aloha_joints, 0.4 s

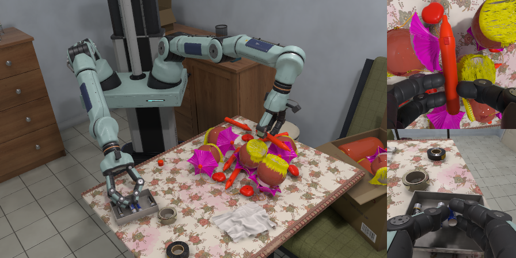R joints -26 78 -11 56 51 3 27, 891 177 759, 69 42 -59, 52 -86 0, 1, tips 0 -14 176, 15 5 175, -15 14 178. L joints 35 60 -10 18 -32 119 69, 650 634 854, 8 -28 -96, 84 -50 21, 14, tips 0 18 158, 15 -19 160, -15 -18 160. Torso joints 392. Camera 1801 545 1562, -86 -13 -50, -10 99 -8
[0.603, 1.048, -0.182, 0.309, -0.550, 2.079, 1.207, 0.09, 0.000, 0.018, 0.158, 0.015, -0.019, 0.160, -0.015, -0.018, 0.160, -0.450, 1.367, -0.194, 0.969, 0.887, 0.047, 0.478, 0.00, 0.000, -0.014, 0.176, 0.015, 0.005, 0.175, -0.015, 0.014, 0.178, 0.392]

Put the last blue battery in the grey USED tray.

[0.603, 1.048, -0.182, 0.307, -0.551, 2.081, 1.207, 0.00, 0.000, 0.008, 0.152, 0.015, -0.009, 0.154, -0.015, -0.008, 0.155, -0.446, 1.370, -0.187, 0.967, 0.885, 0.044, 0.475, 0.02, 0.000, -0.015, 0.176, 0.015, 0.006, 0.175, -0.015, 0.015, 0.178, 0.392]
